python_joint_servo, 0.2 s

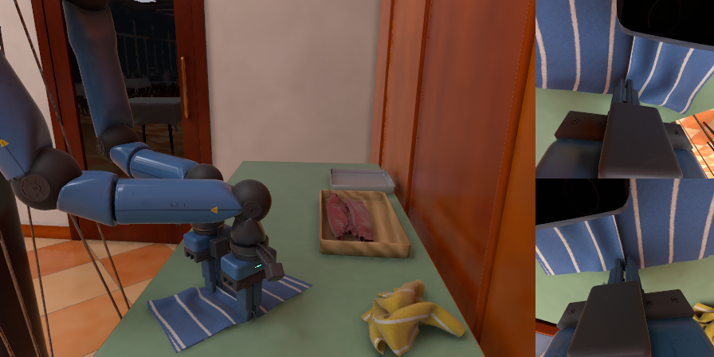R joints -16 16 70 3 -88 -123, 505 -84 15, -3 4 -100, 66 75 0, 9. L joints -33 6 84 0 -87 -8, 414 -5 15, 4 -3 -100, -66 -75 0, 4. Torso joints 729. Base. Camera 626 -710 468, -13 95 -29, 99 13 -1
right.servo_j([-0.277, 0.279, 1.229, 0.044, -1.530, -2.145])
right.gripper.move(0.009)
left.servo_j([-0.581, 0.096, 1.472, 0.005, -1.515, -0.143])
left.gripper.move(0.004)
torso.move(0.729)
base.move(0.000, 0.000, 0.000)

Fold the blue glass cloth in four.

right.servo_j([-0.278, 0.284, 1.215, 0.042, -1.530, -2.144])
right.gripper.move(0.020)
left.servo_j([-0.580, 0.097, 1.462, 0.009, -1.510, -0.145])
left.gripper.move(0.000)
